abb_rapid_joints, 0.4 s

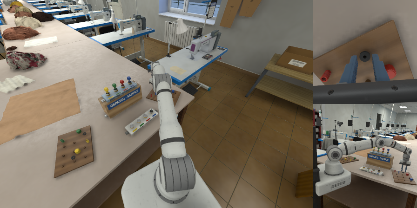R joints 21 72 39 0 69 -39, 758 -274 39, 0 0 -100, 30 -95 0, 27. Torso joints 488. Base. Camera -5 113 730, 61 -32 -73, -46 -89 0
MoveAbsJ [21.5,71.6,39.4,-0.1,69.2,-38.8], vmax, fine, tool0;
g_MoveTo 27.1;
Set_torso [488.2];
Set_base [0.0,0.0,0.0];

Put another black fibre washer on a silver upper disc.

MoveAbsJ [21.5,72.4,39.3,0.0,68.4,-38.8], vmax, fine, tool0;
Set_base [0.2,0.0,0.0];
